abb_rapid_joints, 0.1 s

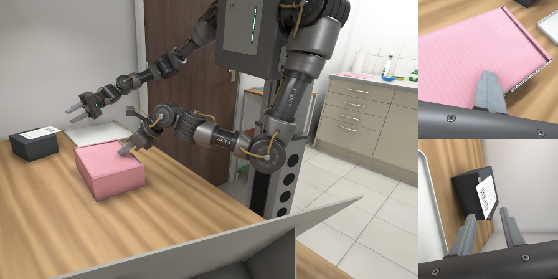R joints 29 44 -42 67 -13 17 -44, 682 -368 111, 81 51 -28, 23 15 96, 35. L joints 12 4 -39 102 -6 -60 17, 532 -17 89, 64 -40 -66, -53 -85 1, 0. Torso joints 841. Base. Camera 611 764 468, -42 -82 -40, -90 43 6
T_ROB_R: MoveAbsJ [29.4,44.3,-42.4,66.7,-13.1,16.9,-43.7], vmax, fine, tool0;
T_ROB_R: g_MoveTo 35.0;
T_ROB_L: MoveAbsJ [12.2,4.2,-39.0,101.6,-5.8,-60.0,17.4], vmax, fine, tool0;
T_ROB_L: g_MoveTo 0.0;
Set_torso [840.9];
Set_base [0.0,0.0,0.0];

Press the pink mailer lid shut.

T_ROB_R: MoveAbsJ [29.5,44.2,-42.2,66.5,-13.4,16.9,-43.9], vmax, fine, tool0;
T_ROB_L: MoveAbsJ [12.3,4.1,-38.8,101.0,-6.2,-60.2,17.5], vmax, fine, tool0;
Set_torso [839.8];
Set_base [-0.1,0.0,0.0];
